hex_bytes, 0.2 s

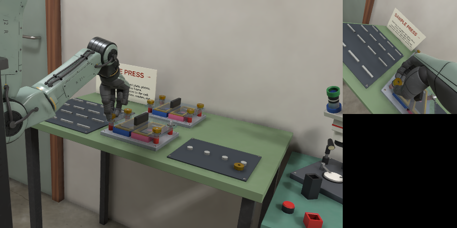R -177 361 1066, 1 100 2, 23 -2 97, 20, tips 19 35 148, 31 74 150, 8 74 150, -13 51 67. Camera 431, 3 31 95, 100 -8 0

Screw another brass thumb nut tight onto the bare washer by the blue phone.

7FE7FE7F98147E2ACDF42800800800800800800800800800800800800
